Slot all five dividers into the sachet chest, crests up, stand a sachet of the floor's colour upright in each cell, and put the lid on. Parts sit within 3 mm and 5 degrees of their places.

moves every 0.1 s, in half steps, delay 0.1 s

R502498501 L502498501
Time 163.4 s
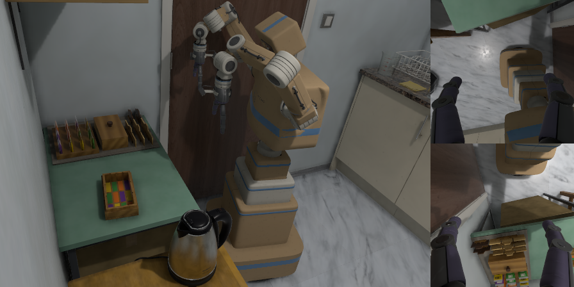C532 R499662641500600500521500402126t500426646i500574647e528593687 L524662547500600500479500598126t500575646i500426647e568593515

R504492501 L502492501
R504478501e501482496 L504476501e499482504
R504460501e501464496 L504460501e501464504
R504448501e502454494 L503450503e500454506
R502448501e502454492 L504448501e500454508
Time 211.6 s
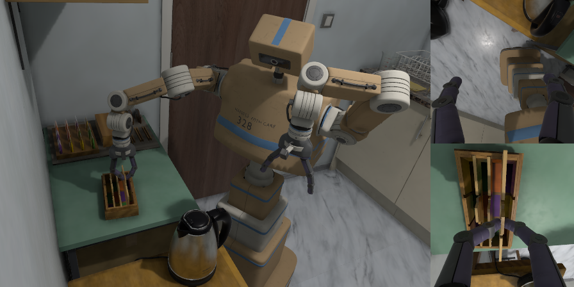C532 R440708505503600499593497536000t500492645i500507646e486612516 L570649445500600500417500556126t500575646i500426647e624579454

R496498500500514500500
R491498500499520498500
R496498502500506500500
R506498503500490500500
R512498505498480501500
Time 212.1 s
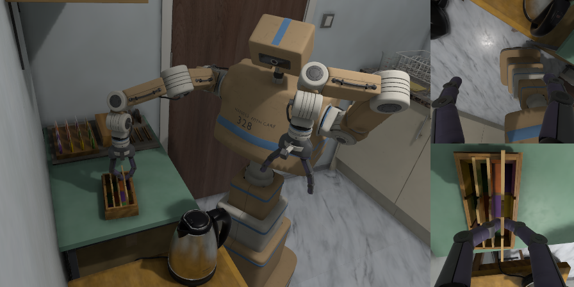C532 R440708505504600499595497531000t500492645i500507646e485612517 L570649445500600500417500556126t500575646i500426647e624579454

R507498505498488501500
R498498501500506500500
R493498499502520499500e481494511
R495500498503516501500
R502502499501500502500
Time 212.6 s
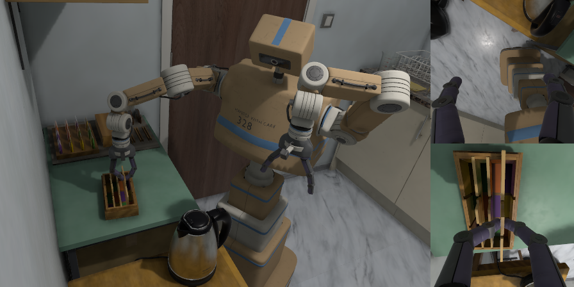C532 R439708505503600499596497527000t500492645i500508646e484611517 L570649445500600500417500556126t500575646i500426647e624579454

R507502501501490502500
hold
hold
hold
R503508501
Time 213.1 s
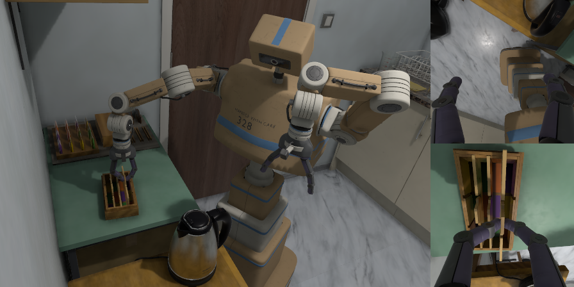C532 R440709505503600500595498531000t500492645i500507646e485612517 L570649445500600500417500556126t500575646i500426647e624579454

R503518501501500502500
R503524501
R503526501
R501524502501500502500
R501520502
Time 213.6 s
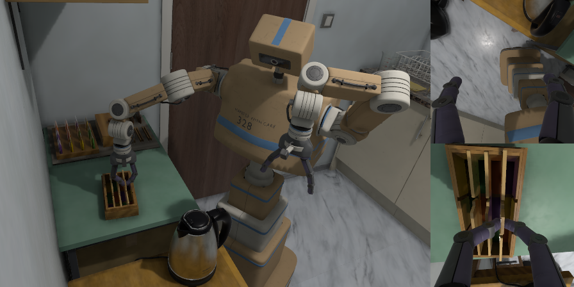C532 R440716505502600501595498531000t500492645i500507646e485616515 L570649445500600500417500556126t500575646i500426647e624579454

R501510502
R501502502
hold
hold
Rt500510495i500483492
Rt500501500i500499500
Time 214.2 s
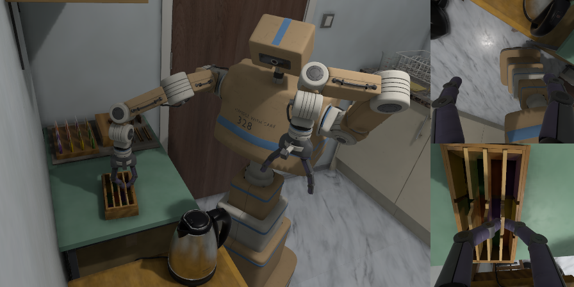C532 R440717505501600501595498531000t500492645i500508646e485617515 L570649445500600500417500556126t500575646i500426647e624579454

R501498502499500498500t500498500i500502500
Rt500496500i500504500
R499492503t500493500i500507500
R499482503t500490501i500507500
R499468503t500489501i500505500
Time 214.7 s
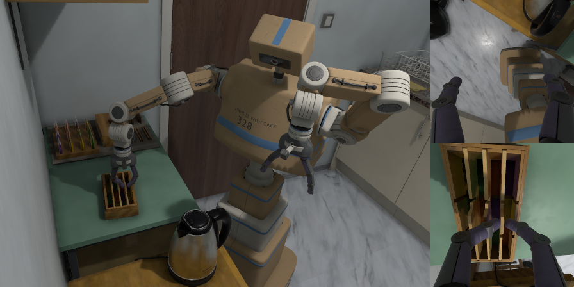C532 R440716505502600500595498531010t500488644i500514646e485617515 L570649445500600500417500556126t500575646i500426647e624579454

R497460506t500490502
R481468528t500493502
R465482556503498501500t500501501
R453488576t500504500
R446490589503498501500
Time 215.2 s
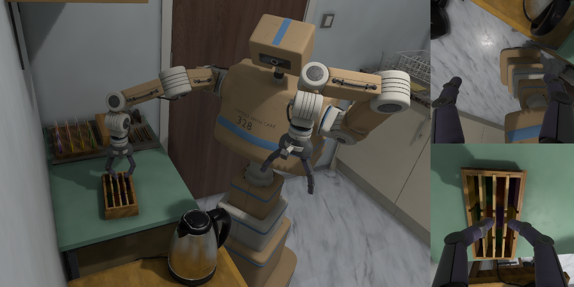C532 R433709515502600501595498532019t500481646i500517646e481613518 L570649445500600500417500556126t500575646i500426647e624579454

R449492594503498501500
R451492598503496501500
R455492598
R459492600503498501500
R465490599504498503500
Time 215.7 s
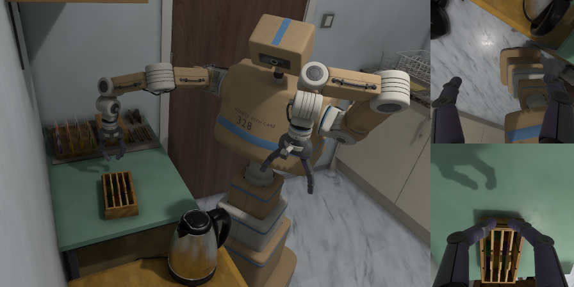C532 R420708540501600503594498534018t500482646i500517646e467614527 L570649445500600500417500556126t500575646i500426647e624579454

R466490603502498504500
R470492603502496504500
R474492603
R478490606503498501500
R483490605503498501500
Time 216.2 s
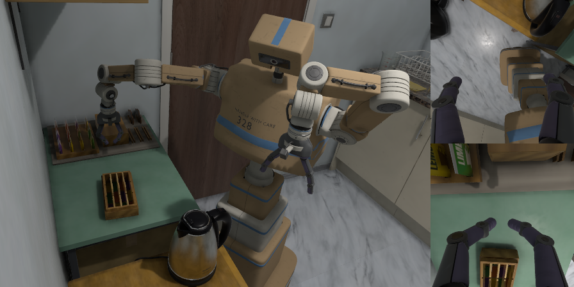C532 R412706568500600504593499536018t500482646i500517646e455615540 L570649445500600500417500556126t500575646i500426647e624579454

R488492603504498503500
R490490606504496503500e468498559
R494490606e469498565
R498490604501498502500
R501490606501498502500
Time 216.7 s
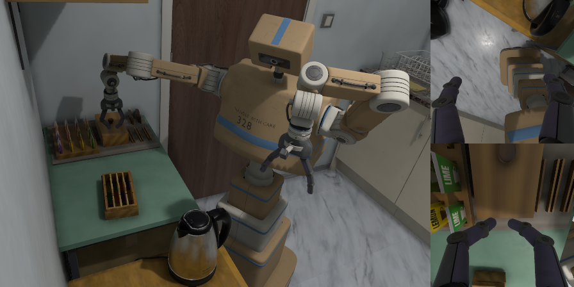C532 R409705596499600506592499539018t500482646i500517646e447615557 L570649445500600500417500556126t500575646i500426647e624579454

R505490609504498503500
R509494604504498503500
R513496602504498503500
R517504602501496502500
R523512604501496502500
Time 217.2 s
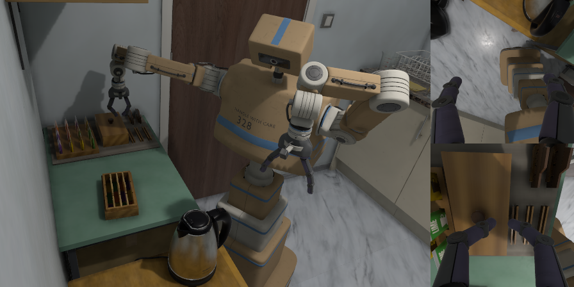C532 R411705624497600508591499541018t500482646i500517646e442618577 L570649445500600500417500556126t500575646i500426647e624579454

R526516602504498503500
R528514596504498503500
R525512580
R519508556501498502500
R510502531
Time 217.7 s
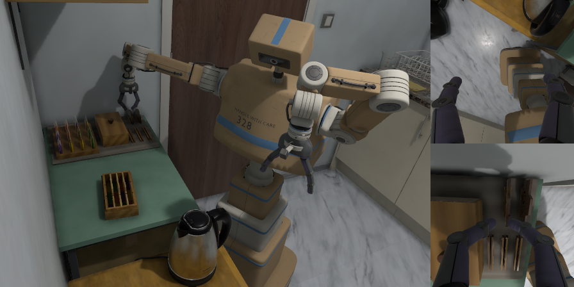C532 R417709646496600509590499543018t500482646i500517646e442623595 L570649445500600500417500556126t500575646i500426647e624579454

hold
hold
hold
R504512503t500505500i500496501
R504528503497502499500
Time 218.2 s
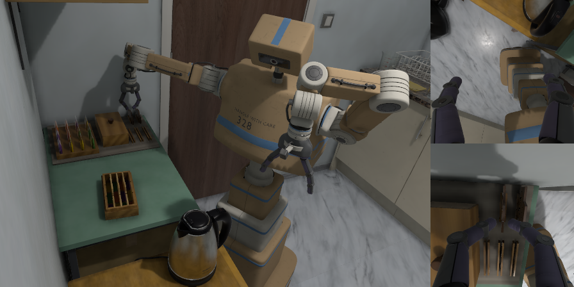C532 R417710647495599511590499544016t500483646i500516646e442624594 L570649445500600500417500556126t500575646i500426647e624579454

R503536501t500505500i500496500
R503530501t500505500i500494500
R502498499497500499500t500499500i500499500
Rt500498500
hold
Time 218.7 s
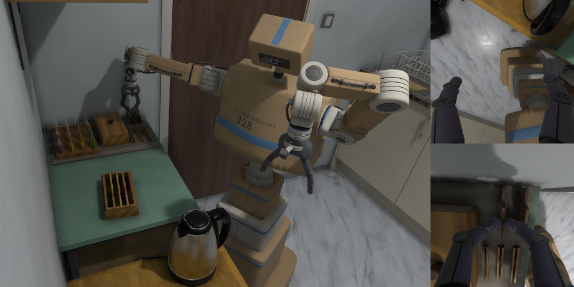C532 R417713648495599512590500543007t500487646i500511647e442625594 L570649445500600500417500556126t500575646i500426647e624579454

hold
hold
R506496499503500501500t500496500i500504500
R508494498506500503500
R507492496506500503500
R505492497505502504500
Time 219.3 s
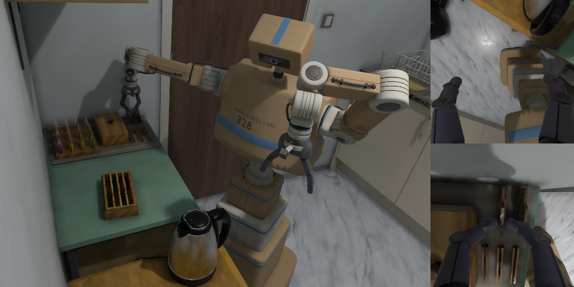C532 R417712647493599515590500543015t500483646i500515647e441625590 L570649445500600500417500556126t500575646i500426647e624579454

hold
hold
R503496501
hold
R502498499t500506500i500494500
R502506499503500501500
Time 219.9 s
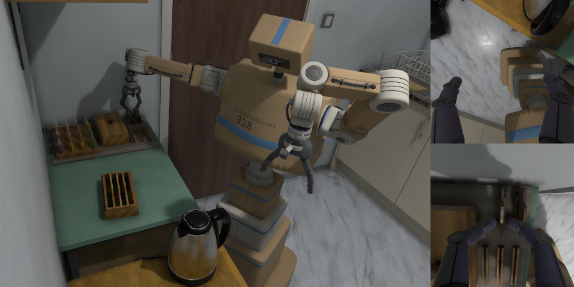C532 R418712647492598516591500542017t500483646i500516647e441624589 L570649445500600500417500556126t500575646i500426647e624579454

R501516502t500506500i500494500
R503520501t500506500i500494500
R503516501t500506500i500494500
R502508499t500503500i500497500
Rt500508496i500486493
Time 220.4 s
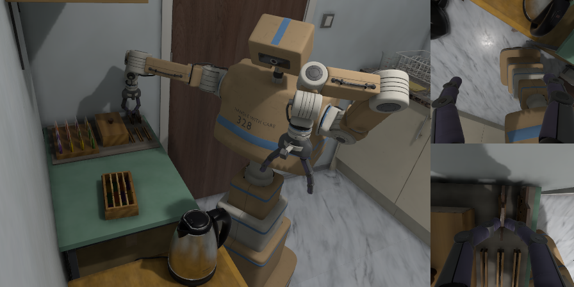C532 R418716647492598518591500542002t500491647i500509648e441627589 L570649445500600500417500556126t500575646i500426647e624579454

Rt500516491i500473484
Rt500522486i500465476
Ri500467478
Rt500522487i500466478
hold
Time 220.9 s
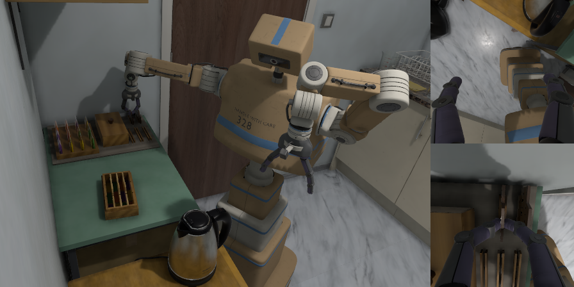C532 R417717647492598518591500542000t500493645i500508647e441627589 L570649445500600500417500556126t500575646i500426647e624579454

R503494501
R503488501
R503478501
R502456499
R501436493500502500500
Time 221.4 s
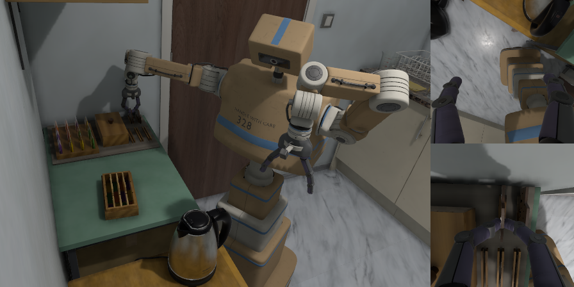C532 R417712647492598518591500543000t500493645i500508647e441625588 L570649445500600500417500556126t500575646i500426647e624579454

R496430463500512500500
R490440432500526500500
R488456411499534498500
R486470400499538498500
R490486398499538498500
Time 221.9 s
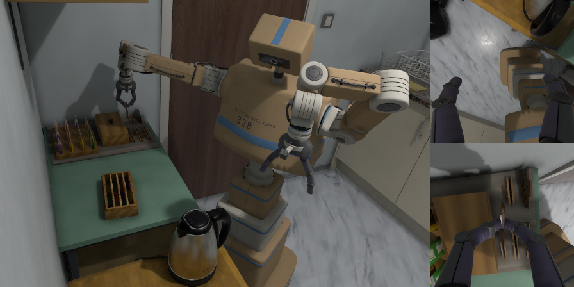C532 R414699629496598519598500520000t500493645i500508647e443616571 L570649445500600500417500556126t500575646i500426647e624579454

R492494397499538498500
R494496394499538498500
R497496395499538498500
R499498394499538498500
R502498392499540498500
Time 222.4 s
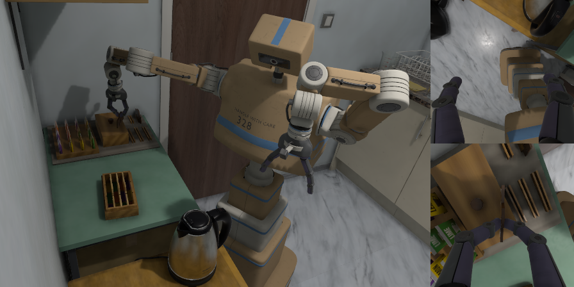C532 R412699601504598519599499485000t500493645i500508647e449612553 L570649445500600500417500556126t500575646i500426647e624579454

R505496392499540498500
R506496390500538500500
R509498392500538500500
R514498392499538498500
R517498390497538499500
